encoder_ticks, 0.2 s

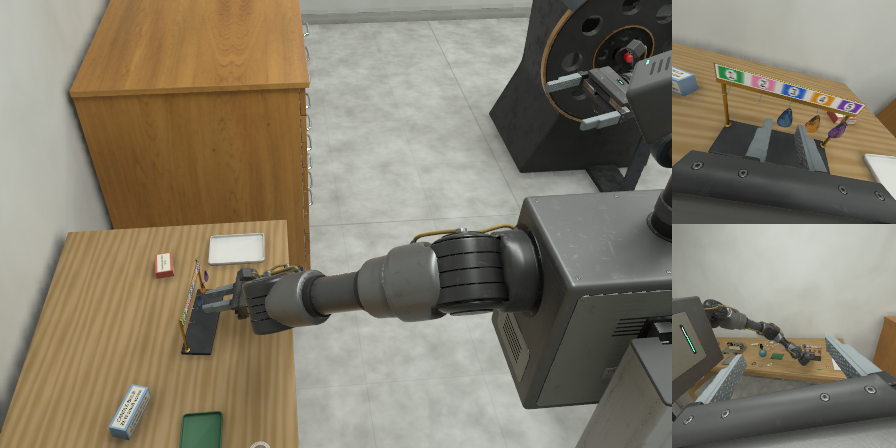R joints 63 28 -27 104 -66 33 -115, 480 -45 573, -24 97 -7, 96 24 12, 110. L joints 35 51 -74 64 2 -83 -50, 483 700 78, 13 93 -33, 99 -12 4, 32. Torso joints 877. Camera -502 503 1184, 74 -8 -67, -10 -100 1
2768,2362,1740,3226,1294,2424,736,110,2441,2631,1204,2775,2072,1105,1480,32,877

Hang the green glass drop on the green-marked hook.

2768,2362,1740,3226,1294,2424,736,110,2415,2657,1259,2891,2042,1050,1453,32,877
